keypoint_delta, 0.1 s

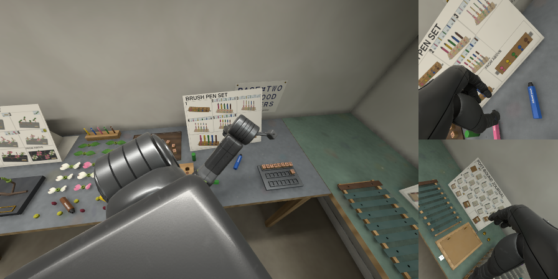R 604 191 -172, 0 100 0, 84 0 55, 96, tips 15 -12 123, 21 106 124, 4 106 125, -13 107 122, -28 104 102. L 106 505 419, -8 100 1, -7 1 -100, 15, tips 15 -25 125, 15 -68 125, 6 -44 74, -10 -41 66, -21 -40 59. Base. Head 57 48. Camera 671, 0 75 66, 100 0 0

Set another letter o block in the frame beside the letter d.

R500500500 L432500521495500505497500496t500500500i500500500m500500500l500500500 B500500500
